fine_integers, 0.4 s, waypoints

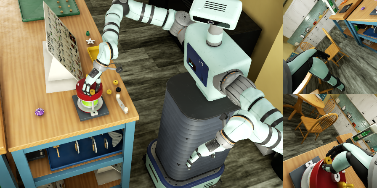R 583 -72 154, -1 -1 -100, 95 31 -2, 23, tips 13 23 104, 21 59 105, 5 59 105. L 356 448 248, 0 0 -100, -100 0 0, 81, tips 13 10 103, 18 -89 104, 3 -90 105. Base. Camera 841 876 1188, -32 -61 -73, -92 39 8
58332,-7241,15367,-18474,-25324,227,2314,1333,2339,10402,2067,5901,10542,467,5925,10525,35622,44821,24839,22201,-22185,12,8060,1269,1032,10331,1783,-8902,10426,343,-8951,10525,0,0,0

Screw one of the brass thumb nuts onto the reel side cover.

58555,-7423,15389,-4730,-31051,101,2319,1340,2326,10406,1966,5643,10542,576,5911,10524,35590,44797,24860,22212,-22192,-8,8060,1269,1032,10331,1783,-8902,10426,343,-8951,10525,-3,-6,-1
